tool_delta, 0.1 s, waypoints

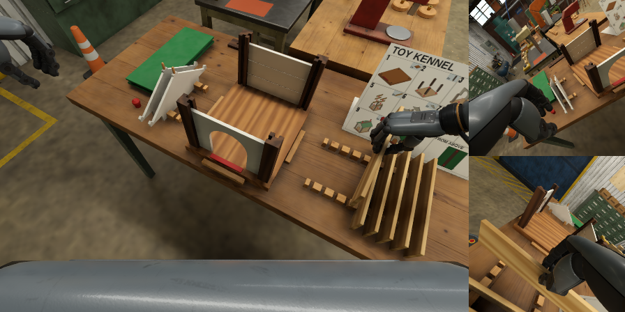R 380 492 304, 0 100 -1, -87 0 50, 3, tips 17 36 123, 24 56 124, 6 56 124, -13 54 121. L -381 305 361, 0 100 0, -42 0 -91, 22, tips 17 -27 124, 25 -66 125, 6 -66 124, -14 -66 121. Base. Head 0 60. Camera 686, 0 87 50, 100 0 0

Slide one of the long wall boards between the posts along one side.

R477540458500500500497t506539478i498476488m500490495r501493497 L499500500t500500500i500500500m500500500r500501499 B500500500 E500499
